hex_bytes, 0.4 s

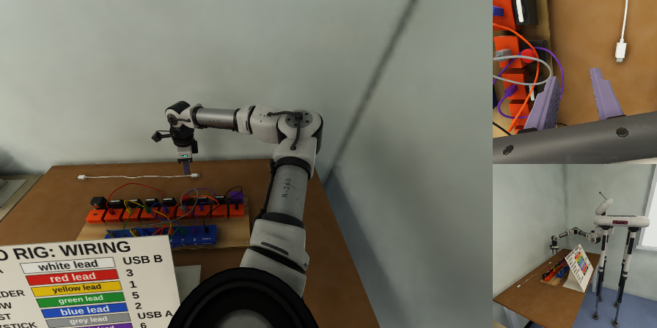R -228 527 490, -13 99 -4, -26 1 97, 35. Base. Camera 1482, 0 72 69, 100 0 0

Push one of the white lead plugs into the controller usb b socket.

7A0B609DE7F252A6F3AF3800800800
